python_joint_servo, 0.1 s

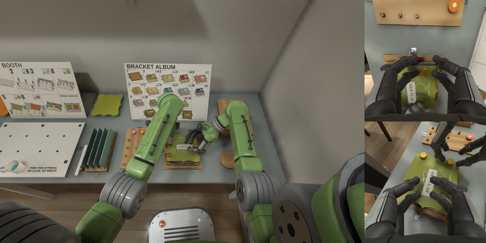R joints 7 -26 84 28 87 -127 26, 420 -75 77, -18 68 -71, 97 25 0, 20, tips 19 -18 147, 18 18 147, -18 17 146, -18 -18 147. L joints -27 -11 65 48 41 -132 -112, 471 38 71, 2 14 -99, 100 -9 0, 28, tips 18 22 147, 18 -22 147, -18 -22 146, -18 23 147. Torso joints 742. Base. Head -5 57. Camera 100 -6 776, 54 -5 -84, -9 -100 0
right.servo_j([0.127, -0.463, 1.463, 0.487, 1.520, -2.215, 0.449])
right.gripper.move(0.020)
right.move_thumb(0.019, -0.018, 0.147)
right.move_index(0.018, 0.018, 0.147)
right.move_middle(-0.018, 0.017, 0.146)
right.move_ring(-0.018, -0.018, 0.147)
left.servo_j([-0.464, -0.185, 1.128, 0.835, 0.708, -2.299, -1.957])
left.gripper.move(0.028)
left.move_thumb(0.018, 0.022, 0.147)
left.move_index(0.018, -0.022, 0.147)
left.move_middle(-0.018, -0.022, 0.146)
left.move_ring(-0.018, 0.023, 0.147)
torso.move(0.742)
base.move(0.000, 0.000, 0.000)
head.move(-0.088, 0.994)

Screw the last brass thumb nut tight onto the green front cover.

right.servo_j([0.127, -0.460, 1.448, 0.487, 1.513, -2.207, 0.436])
right.move_index(0.018, 0.018, 0.146)
right.move_middle(-0.018, 0.018, 0.147)
right.move_ring(-0.018, -0.020, 0.148)
left.servo_j([-0.455, -0.177, 1.218, 0.685, 0.749, -2.310, -1.456])
left.move_thumb(0.018, 0.022, 0.146)
